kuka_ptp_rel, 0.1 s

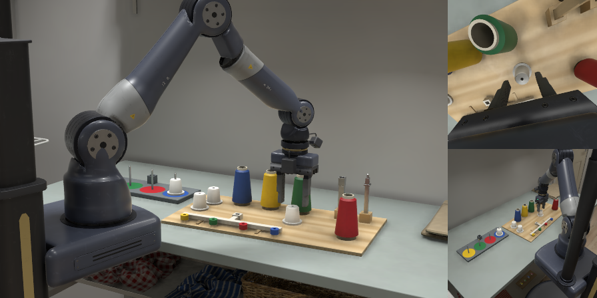R joints 22 49 80 0 51 -35, 521 -188 70, 0 0 -100, 22 -98 0, 55. Torso joints 462. Camera -758 -1106 544, 73 65 -21, 67 -74 0

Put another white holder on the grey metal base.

PTP_REL {A1 -0.01, A2 0.96, A3 0.08, A4 0.00, A5 -1.05, A6 0.00}
